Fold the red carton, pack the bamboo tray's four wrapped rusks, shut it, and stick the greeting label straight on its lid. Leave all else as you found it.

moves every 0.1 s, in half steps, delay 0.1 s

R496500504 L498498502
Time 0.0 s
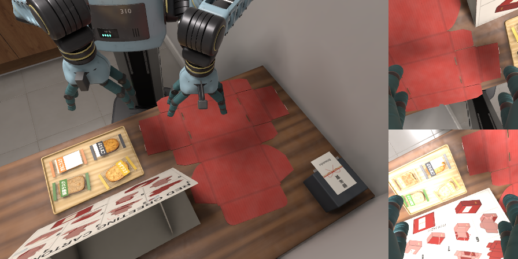C560 R450612335500600500600500507112t519434631i519566631m481566631r481434631e407591389 L505624340500600500400500492112t519566631i519434631m481434631r481566631e532584410

R496496504e502500500 L498494502
R496488504e502490500 L498486502e498488496
R496472504e500474498 L498472502e498474496
R496456504e504460500 L498456502e498458496
R496442504e522458505 L496440504e496448496
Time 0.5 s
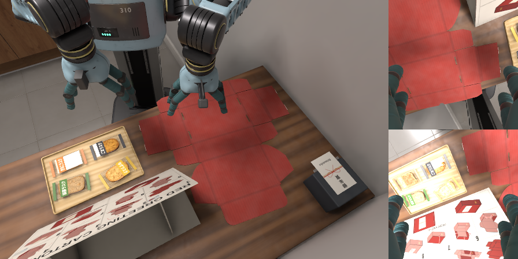C560 R449609335500600500600500507112t519434631i519566631m481566631r481434631e407588389 L505621340500600500400500493112t519566631i519434631m481434631r481566631e532580410

R496434504e530458509 L496432504e494442496
R498434504e526454507 L498432502e496442496
R498434504e512446504 L498434502e496440496
R498440502e504444500 L498438502e498442496
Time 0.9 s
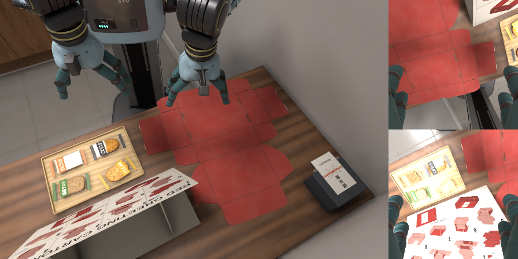C560 R450599335500600500600500507112t519434631i519566631m481566631r481434631e411580390 L505611340500600500400500493112t519566631i519434631m481434631r481566631e532571409

R496438502e500442500 L498436502e498440498
R496440502e500442498 L498440502e498442498
R496440504e500442498 L498438502e498442498
R496438504e500442498 L498438502e496440496
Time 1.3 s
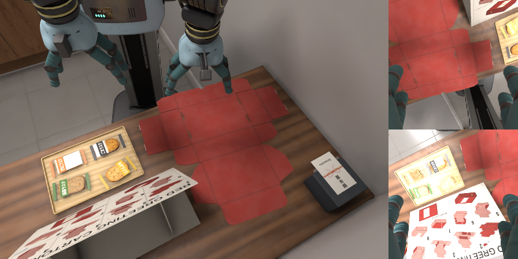C560 R450589335500600500600500507112t519434631i519566631m481566631r481434631e411570390 L505600340500600500400500493112t519566631i519434631m481434631r481566631e532561410

R496438504e500442498 L496436502e496440496
R496438504e500442498 L496438502e496440496
R496442504e498442498 L496440502e498442498
R496450504e476434489 L498450502e502444498
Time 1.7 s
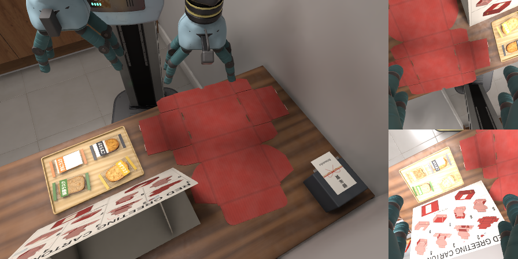C560 R449580335500600500600500507112t519434631i519566631m481566631r481434631e411562390 L505592340500600500400500492112t519566631i519434631m481434631r481566631e532553409

R496464504e469444487 L498464504e502456498
Re476464489 L498480504
hold
L498494502
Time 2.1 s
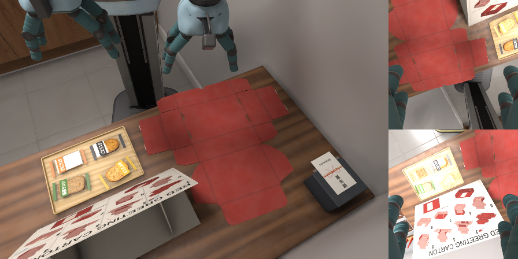C560 R449573335500600500600500507112t519434631i519566631m481566631r481434631e407552389 L504585340500600500400500492112t519566631i519434631m481434631r481566631e533545410

hold
hold
hold
R496500504
R500500504500498498500
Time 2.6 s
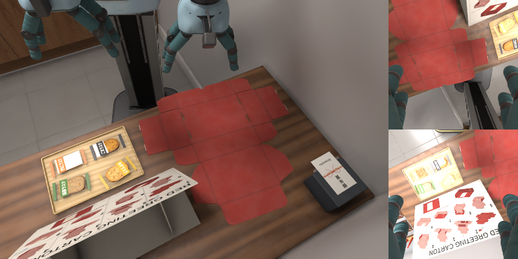C560 R450573335500600500600500507112t519434631i519566631m481566631r481434631e407552389 L505585340500600500400500492112t519566631i519434631m481434631r481566631e533545410

R506504506502494492500
R518506507503488484500
R530510511507480474500
R545510516513474461500e473500487
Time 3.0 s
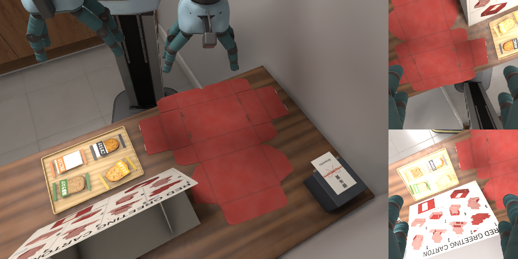C560 R452574335505600501599495511112t519434631i519566631m481566631r481434631e406552388 L505585340500600500400500492112t519566631i519434631m481434631r481566631e532545410

R559508526516470451500e463500483
R571502537520466439500e453498482
R578490549525466427500e439500478
R580474561533470415500e429502477
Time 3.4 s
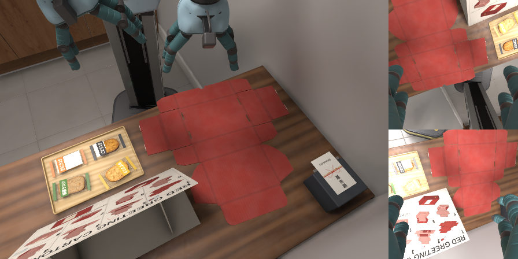C560 R463575339530594513591467526112t519434631i519566631m481566631r481434631e400552386 L505585340500600500400500492112t519566631i519434631m481434631r481566631e533545410

R577452569541478406500e421506477
R567428572548488400500e411510479
R552404564556500396500e405514482
R532382545564514394500e397518486
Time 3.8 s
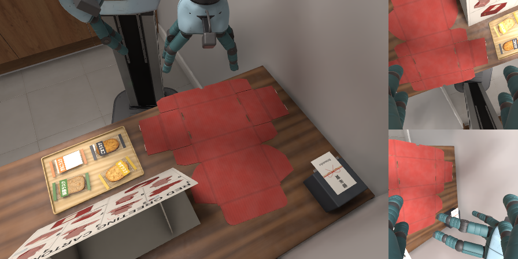C560 R478564352573556539553418520112t519434631i519566631m481566631r481434631e384552382 L505585340500600500400500492112t519566631i519434631m481434631r481566631e533545410

R510362512570532393500e394522490
R487346466572552393500e392524496
R461346419568574401500e392528502
R436372382563592422500e394530508
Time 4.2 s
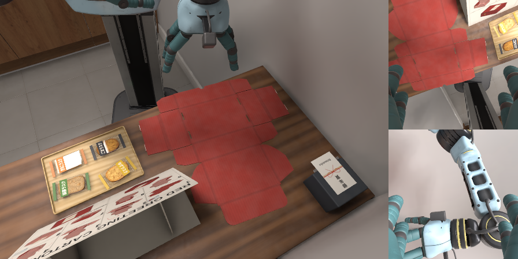C560 R480543352594498533504401484112t519434631i519566631m481566631r481434631e371554381 L505585340500600500400500492112t519566631i519434631m481434631r481566631e532545410

R415424367562600454500e398532514
R403492380566596488500e403532520
R403560410567582519500e409534523
R406620450566562548500e415532529
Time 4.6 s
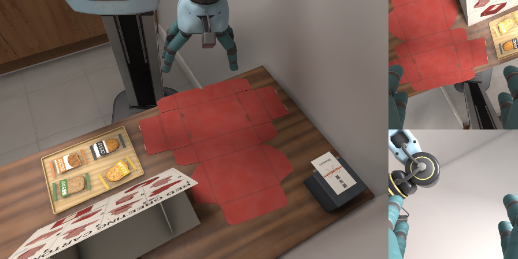C560 R465532328592475469463417459112t519434631i519566631m481566631r481434631e350559384 L504585340500600500400500492112t519566631i519434631m481434631r481566631e533545410

R407660487563544570500e425530531
R409698521563526584500
R408736550570514593500
R392774562582514595500e463518521
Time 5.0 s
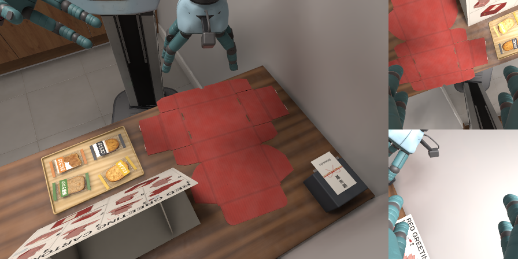C560 R450563327583526450485425436112t519434631i519566631m481566631r481434631e338564390 L504585340500600500400500492112t519566631i519434631m481434631r481566631e532545410

R371802571594522597500e473516515
R347802578598534594500e482510511
R331772588591542591500e488510506
R330724596579544585500e492508504
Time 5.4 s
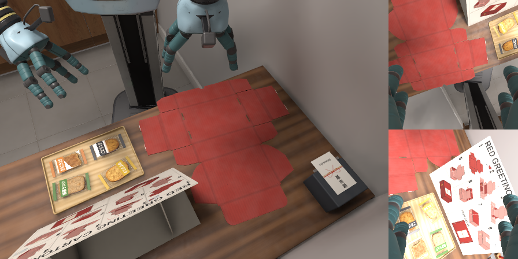C560 R427612339548582469502464407112t519434631i519566631m481566631r481434631e333567393 L504585340500600500400500492112t519566631i519434631m481434631r481566631e532545410

R344672598567540576500e498506500
R365624589552534564500e502504498
R395584572540526551500
R428552551525518537500
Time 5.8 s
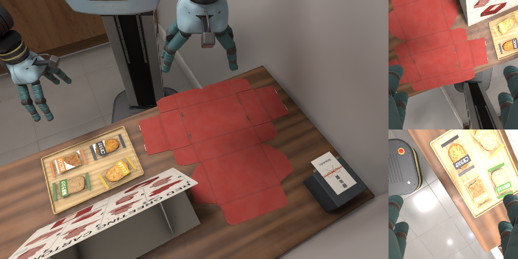C560 R403637354510599494491495401112t519434631i519566631m481566631r481434631e332568394 L504585340500600500400500492112t519566631i519434631m481434631r481566631e532545410

R459526528515510523500
R480512513
hold
hold
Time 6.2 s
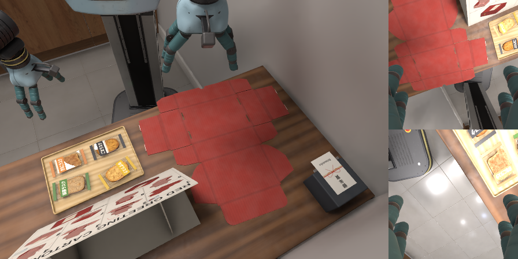C560 R398640358500600501487501401112t519434631i519566631m481566631r481434631e332569393 L504585340500600500400500492112t519566631i519434631m481434631r481566631e532545410

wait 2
L498500502
L486506501498498508500
L468516499499494520500
L442526498499490536500e512514496
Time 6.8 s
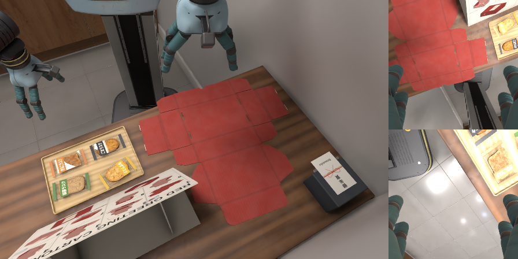C560 R397640358500600501487501401112t519434631i519566631m481566631r481434631e332569393 L504585340499600500400499492112t519566631i519434631m481434631r481566631e533545410

L414530499502482552500e516518495
L388530500507472570500e520522495
L364520499513460586500e526530495
L350502500524446601500e532536497
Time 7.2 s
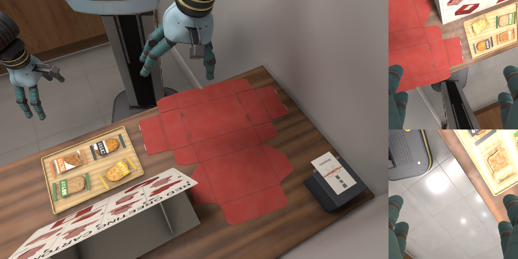C560 R398640358500600501487501401112t519434631i519566631m481566631r481434631e332568393 L491590339475597500405475484112t519566631i519434631m481434631r481566631e535548409

L350478494538430613500e538544499
L363454481557414624500e542550502
L390436462577400629500e544554504
R500498502 L432432439599388632500e546558510
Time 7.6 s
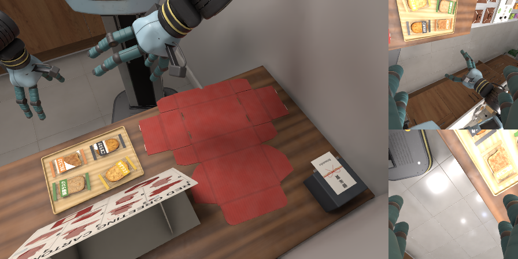C560 R397640358500600501487501401112t519434631i519566631m481566631r481434631e332568393 L465588338426567496444435448112t519566631i519434631m481434631r481566631e540553409

L481446417617380630500e549560514
L529476407627378621500e549558522
L563514416626380607500e547554528
L584556439623386587500
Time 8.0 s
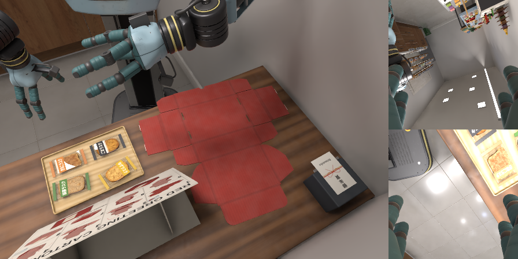C560 R397640357500600501487501401112t519434631i519566631m481566631r481434631e332568393 L457577325409515462533473410112t519566631i519434631m481434631r481566631e548562411

L595600474625392569500
L606638508628396555500e535542539
L621668535632396543500e531540537
L638688559631396535500e527542533
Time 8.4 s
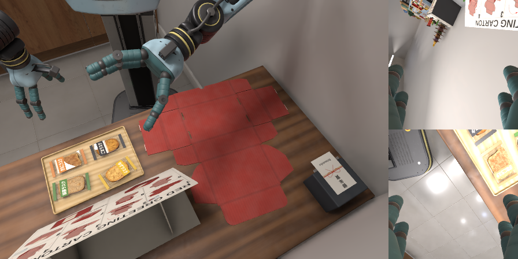C560 R398640358500600501487501401112t519434631i519566631m481566631r481434631e332568393 L472589316440521423574550456112t519566631i519434631m481434631r481566631e555569417

L649692582629396527500e523540529
L648680608623398519500e519536527
L635658629617406512500e517534525
L614628646606416506500
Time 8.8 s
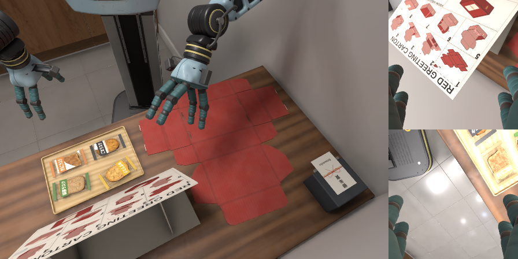C560 R398640358500600501487501401112t519434631i519566631m481566631r481434631e332568393 L497620327476568431563565543112t519566631i519434631m481434631r481566631e559576423

L592600649596428502500
L571572641586440499500
L553548626572452497500
L538530605558464496500
